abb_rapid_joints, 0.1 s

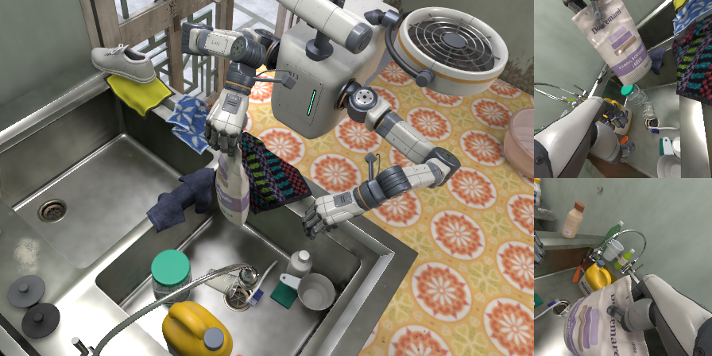R joints 115 14 -72 81 76 -86 46, 494 48 482, 16 3 -99, 92 37 16, 0, tips 33 38 123, 20 46 124, 5 38 120, -12 44 119, -28 49 110. L joints 69 82 -45 103 108 -73 -32, 431 298 342, 18 0 -98, -63 77 -11, 34, tips 15 -22 125, 21 -71 125, 4 -71 125, -12 -72 122, -27 -74 110. Torso joints 371. Camera 989 425 1232, -53 -28 -80, -60 79 12
T_ROB_R: MoveAbsJ [115.0,13.7,-72.2,80.8,75.6,-86.3,46.1], vmax, fine, tool0;
T_ROB_R: g_MoveTo 0.0;
T_ROB_R: Set_thumb [33.2,38.4,122.7];
T_ROB_R: Set_index [20.1,45.7,124.0];
T_ROB_R: Set_middle [5.1,38.4,120.5];
T_ROB_R: Set_ring [-12.1,43.5,119.4];
T_ROB_R: Set_little [-28.0,48.8,109.6];
T_ROB_L: MoveAbsJ [69.1,82.2,-44.9,102.9,108.3,-72.7,-31.8], vmax, fine, tool0;
T_ROB_L: g_MoveTo 34.2;
T_ROB_L: Set_thumb [15.2,-21.9,124.6];
T_ROB_L: Set_index [20.9,-71.1,125.4];
T_ROB_L: Set_middle [4.1,-71.2,125.4];
T_ROB_L: Set_ring [-12.4,-71.7,121.7];
T_ROB_L: Set_little [-27.2,-74.2,109.5];
Set_torso [370.6];

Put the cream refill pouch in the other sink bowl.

T_ROB_R: MoveAbsJ [113.2,7.1,-74.5,77.9,73.6,-86.1,48.8], vmax, fine, tool0;
T_ROB_R: g_MoveTo 0.2;
T_ROB_R: Set_thumb [20.3,66.1,109.5];
T_ROB_R: Set_index [18.8,29.6,115.7];
T_ROB_R: Set_middle [4.7,37.5,119.9];
T_ROB_R: Set_ring [-12.0,43.3,119.3];
T_ROB_R: Set_little [-27.9,48.8,109.6];
T_ROB_L: MoveAbsJ [69.0,82.4,-44.9,103.0,108.4,-72.6,-31.9], vmax, fine, tool0;
T_ROB_L: g_MoveTo 34.3;
T_ROB_L: Set_thumb [15.2,-22.2,124.5];
T_ROB_L: Set_index [21.0,-71.3,125.4];
T_ROB_L: Set_middle [4.1,-71.1,125.4];
T_ROB_L: Set_ring [-12.4,-71.7,121.8];
